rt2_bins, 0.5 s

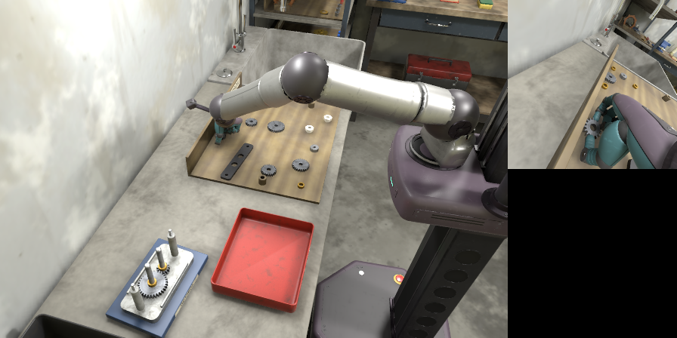R 657 -195 868, 17 -1 -99, -4 -100 0, 15, tips 17 25 106, 18 66 107, 7 44 70, -10 40 62, -21 39 55. Base. Camera 357 810 1697, 13 -72 -68, -98 -20 1

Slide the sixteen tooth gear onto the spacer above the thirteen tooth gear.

0 128 128 150 128 128 128 220 128 127 129 127 130 130 128 128 128 128 128 128 127 129 127 128 128 128
